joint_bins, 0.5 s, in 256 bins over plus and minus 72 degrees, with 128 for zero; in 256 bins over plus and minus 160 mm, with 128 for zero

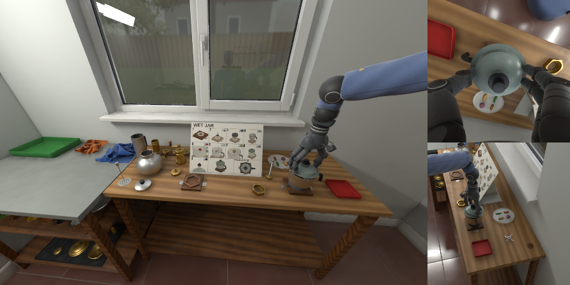R joints -18 127 10 117 -63 25 43, 596 -543 144, 0 0 -100, 0 100 0, 94, tips 0 -57 176, 15 59 178, -15 60 178. Torso joints 525. Base. Camera 143 -23 577, 86 -15 -49, -17 -98 0

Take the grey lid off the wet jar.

132 131 130 127 125 134 128 133 128 128 128 128 128 128 128 128 128 128 128 128 128
